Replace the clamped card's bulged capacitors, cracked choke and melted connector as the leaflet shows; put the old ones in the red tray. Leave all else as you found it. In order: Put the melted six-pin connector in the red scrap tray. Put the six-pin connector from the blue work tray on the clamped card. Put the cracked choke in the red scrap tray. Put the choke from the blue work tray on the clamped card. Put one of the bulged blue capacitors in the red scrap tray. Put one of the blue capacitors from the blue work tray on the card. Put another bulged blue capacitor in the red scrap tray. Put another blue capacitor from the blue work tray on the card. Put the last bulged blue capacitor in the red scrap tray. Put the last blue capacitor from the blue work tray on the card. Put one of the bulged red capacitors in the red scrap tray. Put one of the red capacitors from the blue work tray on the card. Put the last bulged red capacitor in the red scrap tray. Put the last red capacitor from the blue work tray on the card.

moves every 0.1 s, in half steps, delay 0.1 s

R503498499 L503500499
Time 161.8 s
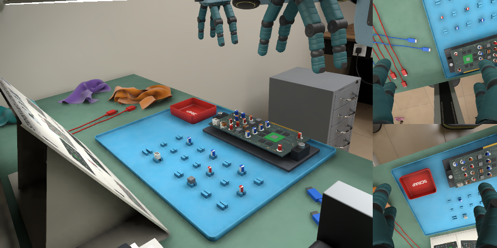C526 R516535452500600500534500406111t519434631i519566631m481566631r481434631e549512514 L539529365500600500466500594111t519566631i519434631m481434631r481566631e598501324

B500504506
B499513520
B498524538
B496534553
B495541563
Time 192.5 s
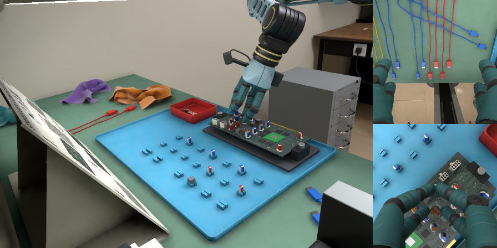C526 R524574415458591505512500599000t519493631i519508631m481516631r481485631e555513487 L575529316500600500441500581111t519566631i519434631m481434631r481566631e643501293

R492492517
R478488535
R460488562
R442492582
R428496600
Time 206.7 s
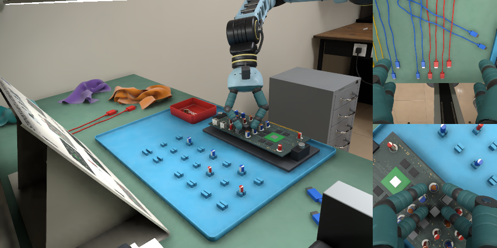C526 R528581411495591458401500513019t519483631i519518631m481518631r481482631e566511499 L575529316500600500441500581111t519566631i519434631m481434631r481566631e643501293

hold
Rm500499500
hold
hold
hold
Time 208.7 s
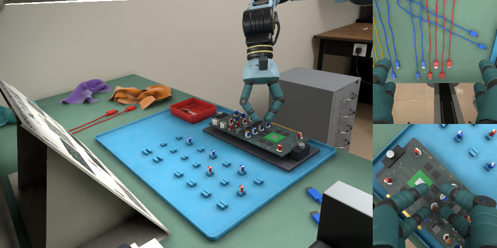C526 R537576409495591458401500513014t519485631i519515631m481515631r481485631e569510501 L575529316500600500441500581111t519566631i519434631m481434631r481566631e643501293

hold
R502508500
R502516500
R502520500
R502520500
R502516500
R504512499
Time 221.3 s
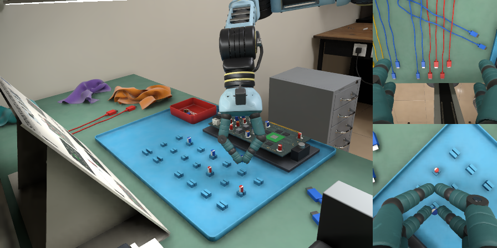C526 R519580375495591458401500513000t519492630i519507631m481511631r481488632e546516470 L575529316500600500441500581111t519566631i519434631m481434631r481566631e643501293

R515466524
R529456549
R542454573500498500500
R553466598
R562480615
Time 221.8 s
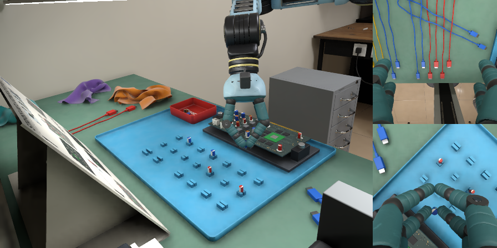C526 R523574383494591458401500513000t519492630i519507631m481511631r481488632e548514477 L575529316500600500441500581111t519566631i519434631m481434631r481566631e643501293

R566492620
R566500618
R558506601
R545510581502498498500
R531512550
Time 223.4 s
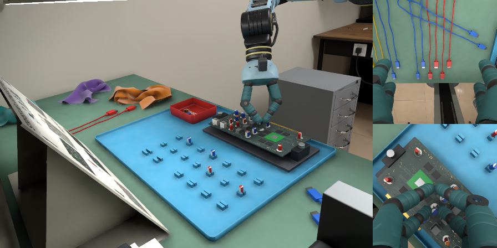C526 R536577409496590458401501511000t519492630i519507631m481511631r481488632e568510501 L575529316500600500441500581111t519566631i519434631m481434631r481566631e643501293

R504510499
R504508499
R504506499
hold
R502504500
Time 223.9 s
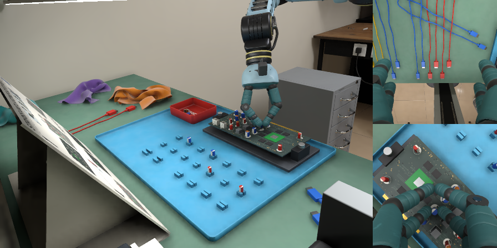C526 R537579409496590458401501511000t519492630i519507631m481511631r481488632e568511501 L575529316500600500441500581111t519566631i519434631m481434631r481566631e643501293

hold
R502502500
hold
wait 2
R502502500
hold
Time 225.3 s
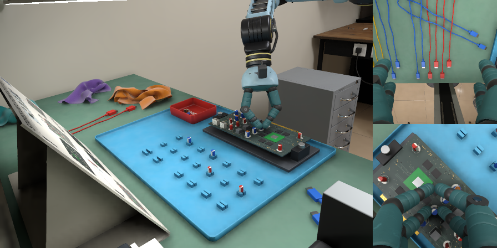C526 R536580409496590458401501511000t519492630i519507631m481511631r481488632e568511500 L575529316500600500441500581111t519566631i519434631m481434631r481566631e643501293

Rm500504500r500497500
Ri500504500m500504500
Ri500502500r500498500
hold
Rr500498500
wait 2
R504492499
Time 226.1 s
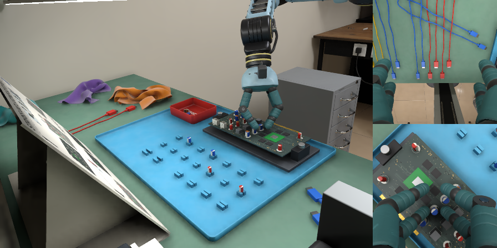C526 R536581409496590458401501511013t519485631i519515631m481516631r481484631e568511500 L575529316500600500441500581111t519566631i519434631m481434631r481566631e643501293

R504484499500500502500r500501500
R504474499m500500501r500501500
R502468498m500499500
R495466493
R484466486
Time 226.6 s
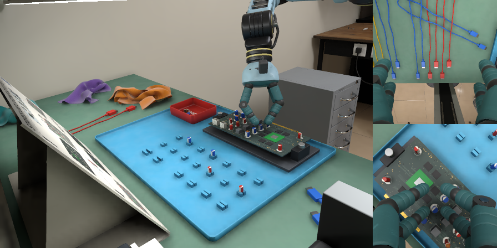C526 R536577409495590458401500511013t519485631i519515631m481516631r481485631e568511501 L575529316500600500441500581111t519566631i519434631m481434631r481566631e643501293

R468474474500502500500
R457482465
R455498462500504500500
R461510467
R475516477
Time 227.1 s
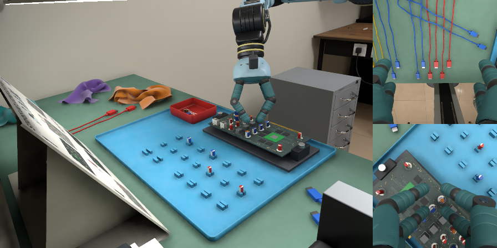C526 R530574404496591458401501512013t519485631i519515631m481515631r481485631e563511497 L575529316500600500441500581111t519566631i519434631m481434631r481566631e643501293

R486512488
R495508495500500502500
hold
R502502500
hold
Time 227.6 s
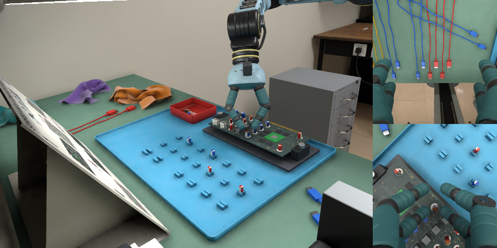C526 R527576402495591458401500513013t519485631i519515631m481515631r481485631e560512494 L575529316500600500441500581111t519566631i519434631m481434631r481566631e643501293

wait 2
R504506501
R504516501
R504520501
R502520500
R502516500
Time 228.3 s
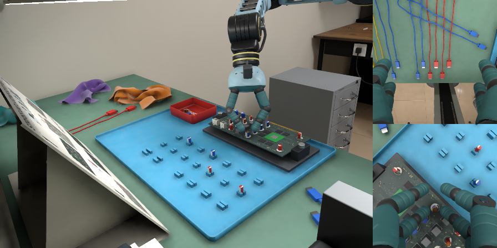C526 R527578402495591458401500513013t519485631i519515631m481515631r481485631e560513494 L575529316500600500441500581111t519566631i519434631m481434631r481566631e643501293

R502512500
hold
hold
hold
R502500500t500506500i500495500m500495500r500505500
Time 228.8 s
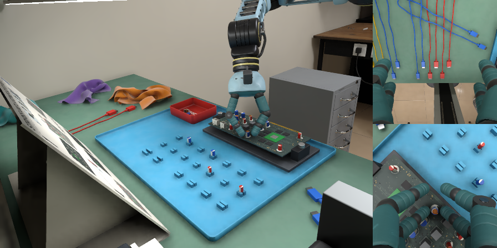C526 R527580402495591458401500513013t519485631i519515631m481515631r481485631e560513493 L575529316500600500441500581111t519566631i519434631m481434631r481566631e643501293

hold
Rt500506500i500495500r500505500
Rt500506500i500495500m500495500r500505500
Ri500495500m500501500r500501500
Ri500495500m500501500
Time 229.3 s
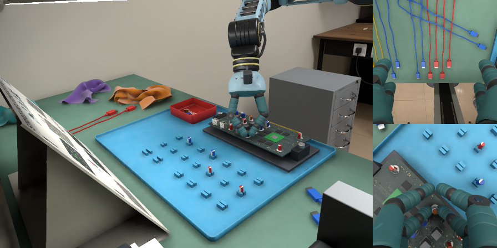C526 R527580402495591458401500513000t519494632i519509631m481512632r481488632e560513493 L575529316500600500441500581111t519566631i519434631m481434631r481566631e643501293

Rt500502499i500498499m500496499r500505499
R502498500r500505498
R502494500t500503498i500497498m500494498r500506498
R502490500
R502484500t500502499i500497499m500495498
R504476499
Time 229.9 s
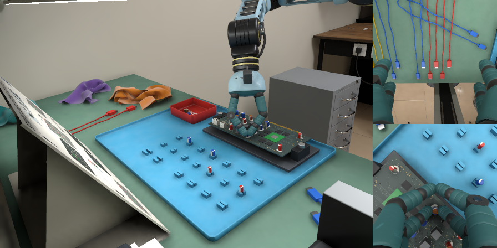C526 R527580402495591458401500513000t519495631i519508631m481511632r481489632e560513493 L575529316500600500441500581111t519566631i519434631m481434631r481566631e643501293

R504472499
R502470500
R502474500
R502482500
hold
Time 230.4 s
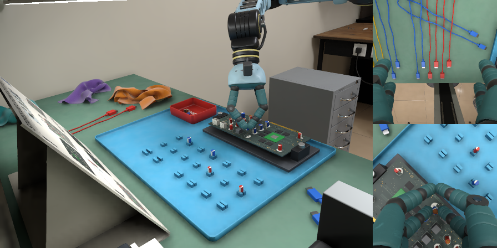C526 R527576402495591458401500513000t519495631i519508631m481511631r481489632e560512494 L575529316500600500441500581111t519566631i519434631m481434631r481566631e643501293

hold
hold
hold
R492492519
R481488541
R463488573
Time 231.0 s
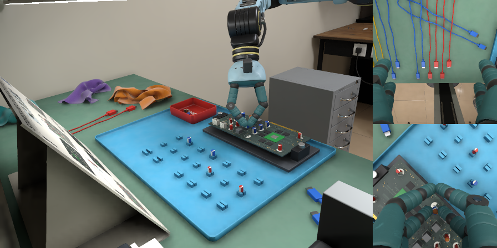C526 R527574402495591458401500513000t519495631i519508631m481511631r481489632e561512494 L575529316500600500441500581111t519566631i519434631m481434631r481566631e643501293

R451492599
R439496619
R433496632
R427498637
R426498641
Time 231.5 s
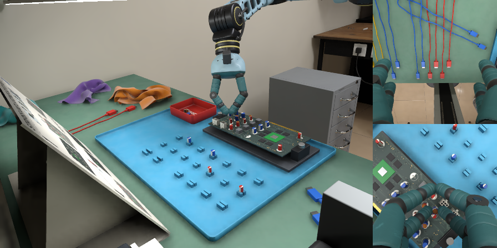C526 R519573417495591458401500513000t519495631i519508631m481511631r481489632e568510501 L575529316500600500441500581111t519566631i519434631m481434631r481566631e643501293

R426498641
R428498641
R430504640
R433510632
R444528612
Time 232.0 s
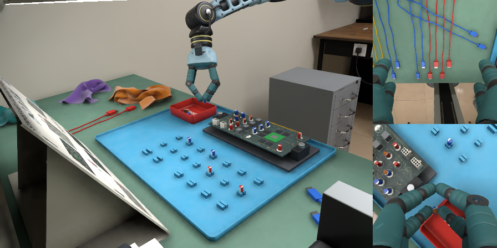C526 R503573446495590458401501512000t519495631i519508631m481511631r481489632e573508504 L575529316500600500441500581111t519566631i519434631m481434631r481566631e643501293

R457540584
R475538554
hold
hold
hold
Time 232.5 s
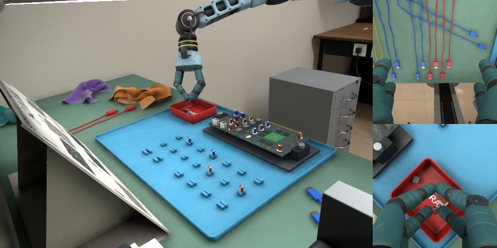C526 R494579462495590458401501512000t519495631i519508631m481511631r481489632e570510502 L575529316500600500441500581111t519566631i519434631m481434631r481566631e643501293

hold
hold
R502510500
R502520500
R502526500
R502524500
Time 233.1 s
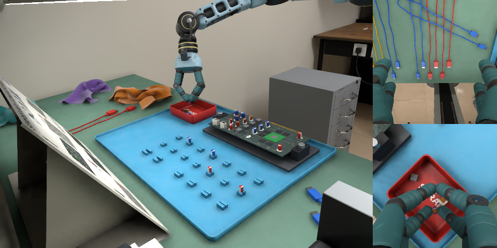C526 R494581463495591458401500513000t519495631i519508631m481511631r481489632e569510502 L575529316500600500441500581111t519566631i519434631m481434631r481566631e643501293

R502516500
hold
R504502499t500499500i500499499m500497499r500503499
Rt500494500i500504499m500501499r500499499
Rt500491500i500507500m500503500r500496500
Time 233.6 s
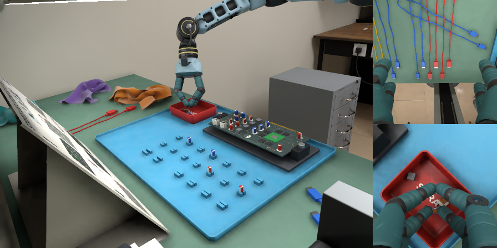C526 R494584463495591458401500513000t519494631i519508631m481511632r481489632e568510501 L575529316500600500441500581111t519566631i519434631m481434631r481566631e643501293

Rt500492500m500503499r500496499
Rm500503500
hold
Rm500501500
R502496500
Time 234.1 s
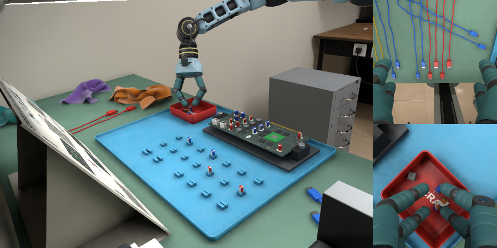C526 R494584463495591458401500513013t519485631i519515631m481515631r481485631e568510501 L575529316500600500441500581111t519566631i519434631m481434631r481566631e643501293

R502486500
R502474498
R504460487
R506450471
R513446442
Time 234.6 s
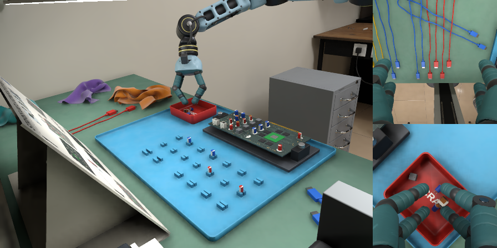C526 R494581463495591458401500513014t519485631i519515631m481515631r481485631e569510502 L575529316500600500441500581111t519566631i519434631m481434631r481566631e643501293

R517448415
R521462386
R523476368
R525488355
R527496351
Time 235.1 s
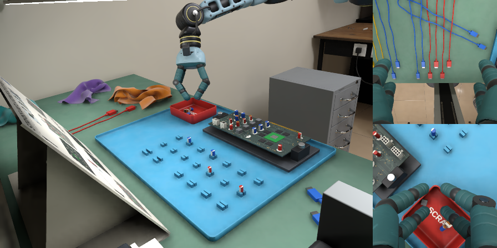C526 R497573447495591459401500513014t519485631i519515631m481515631r481485631e568509501 L575529316500600500441500581111t519566631i519434631m481434631r481566631e643501293

R529498349
R529498351
R529498349e444512443
R527500351e443510437
R526512359e444512429
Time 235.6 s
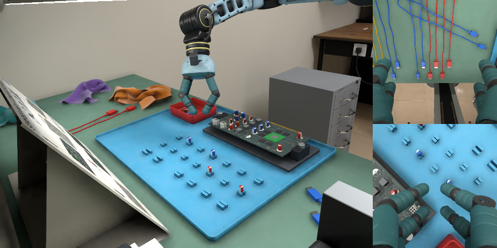C526 R501573419495591459401500513014t519485631i519515631m481515631r481485631e560512493 L575529316500600500441500581111t519566631i519434631m481434631r481566631e643501293

R523526372e448514428
R519540399
R515546427
R511540458
R507528479
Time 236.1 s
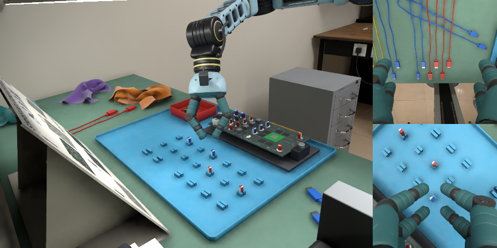C526 R505578396495591459401500512014t519485631i519515631m481515631r481485631e551515481 L575529316500600500441500581111t519566631i519434631m481434631r481566631e643501293

hold
R504506497
hold
hold
hold
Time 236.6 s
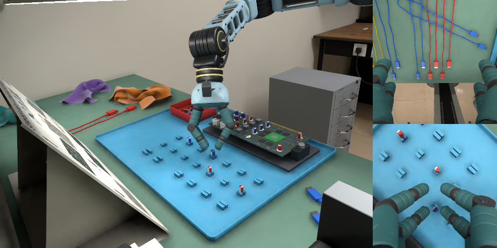C526 R505582393495591458401500513014t519485631i519515631m481515631r481485631e550516479 L575529316500600500441500581111t519566631i519434631m481434631r481566631e643501293

hold
R502506500
R502514500
R502520500
R502520500
R502516502
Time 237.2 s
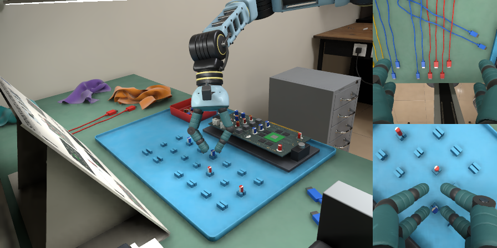C526 R505584393495591458401500513014t519485631i519515631m481515631r481485631e550517479 L575529316500600500441500581111t519566631i519434631m481434631r481566631e643501293

R504512501
hold
R502504500
hold
R502500500t500505500i500495500m500495500r500504500
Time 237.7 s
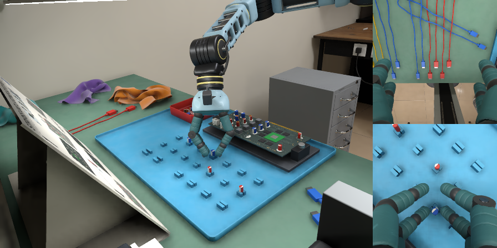C526 R505587393495591458401500513014t519485631i519515631m481515631r481485631e550517478 L575529316500600500441500581111t519566631i519434631m481434631r481566631e643501293

hold
Rt500505500i500495500m500495500r500504500
Rt500505500i500495500m500495500r500504500
Rt500505500i500495500m500500499r500499500
Rt500505500i500495500m500500499r500499500
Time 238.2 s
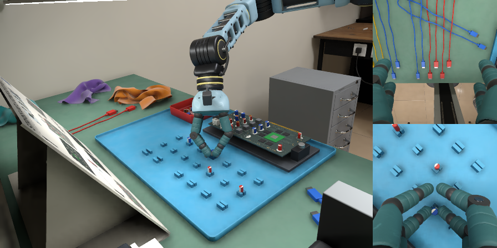C526 R505587393495591458401500513001t519492631i519509631m481511632r481488631e550517478 L575529316500600500441500581111t519566631i519434631m481434631r481566631e643501293

Rt500500499i500498499m500496499r500503499
R502496500m500496499
R502492500t500501499i500497498m500495499r500505499
R502488500m500495499r500505499
R502484500
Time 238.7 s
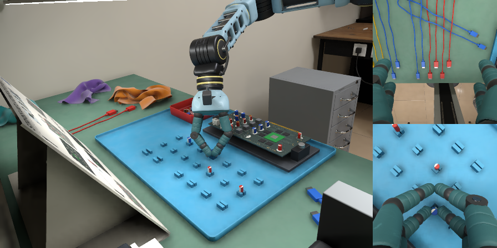C526 R505587393495591458401500513000t519493631i519507631m481511631r481488631e550517478 L575529316500600500441500581111t519566631i519434631m481434631r481566631e643501293

R502476500
R504470499
R504470499
R504474499
hold
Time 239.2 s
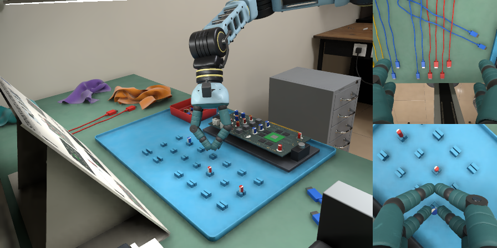C526 R505582393495591458401500513000t519493631i519507631m481510632r481488632e550516479 L575529316500600500441500581111t519566631i519434631m481434631r481566631e643501293

R502490500
hold
hold
hold
R512482502
R523468507
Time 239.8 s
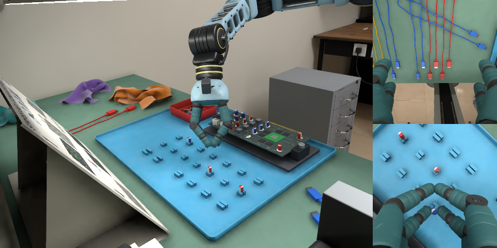C526 R505581393495591458401500513000t519493631i519507631m481510632r481488632e550516479 L575529316500600500441500581111t519566631i519434631m481434631r481566631e643501293

R546456516
R568454525
R589466533
R597480536500498500500
R591496534
